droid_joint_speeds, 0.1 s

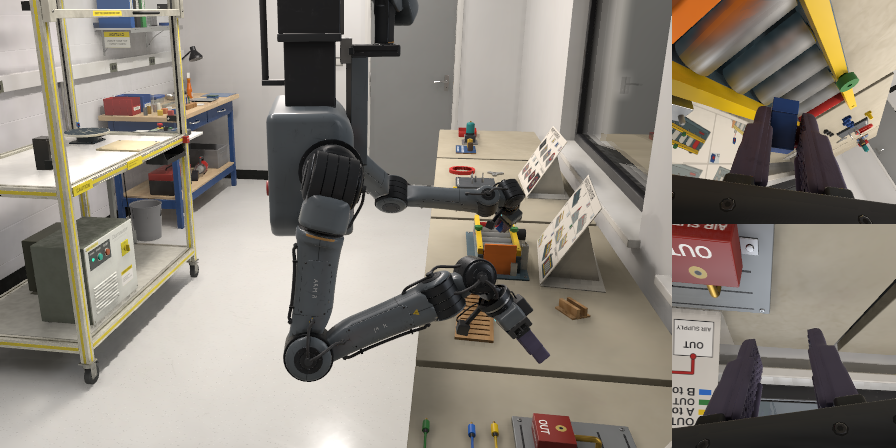R joints -14 8 3 133 -9 -80 7, 451 -284 1000, 63 -9 -77, -4 99 -15, 40. L joints 37 35 -29 65 23 -87 18, 621 567 986, 14 69 -71, -58 64 51, 23. Torso joints 506. Base. Camera 7 -1446 1657, 3 95 -31, 100 -3 0

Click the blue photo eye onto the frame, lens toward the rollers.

[0.01, -0.01, 0.01, 0.00, 0.00, 0.00, -0.01, 0.58, 0.23, -0.21, -0.13, -0.35, 0.31, 0.12, 0.47, 1.00, 0.000, 0.000, 0.000, 0.00]
